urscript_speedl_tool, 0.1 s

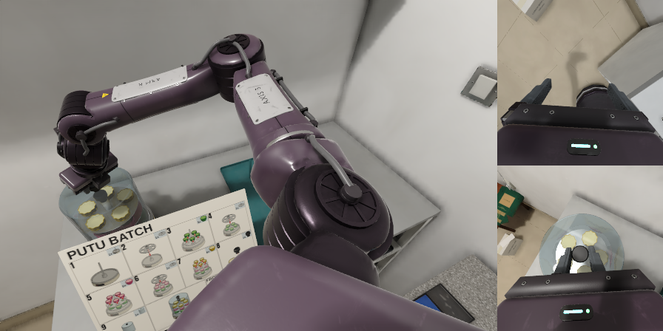R -409 492 423, -45 85 28, 53 0 85, 31. L -564 664 -123, -10 99 4, 40 0 92, 110. Base. Head -66 45. Camera 748, 0 70 71, 100 0 0

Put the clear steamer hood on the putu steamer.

speedl(in_tool([-0.014, 0.004, 0.021, 0.00, 0.00, 0.00]), a=5) # right
rq_move(205) # right
speedl(in_tool([0.000, 0.000, 0.000, 0.00, 0.00, 0.00]), a=5) # left
rq_move(0) # left
set_base([0.000, 0.000, 0.00])
set_head([0.00, 0.00])
